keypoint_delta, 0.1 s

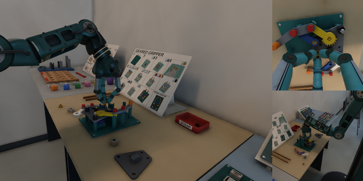R -99 221 558, 0 100 0, -100 0 1, 6, tips 0 -11 152, 10 6 152, -10 6 152. Base. Camera 318, 2 31 95, 100 -7 0

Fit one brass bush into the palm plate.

R501509508494499500506499500t500510495i486492492m514493492 B500500500
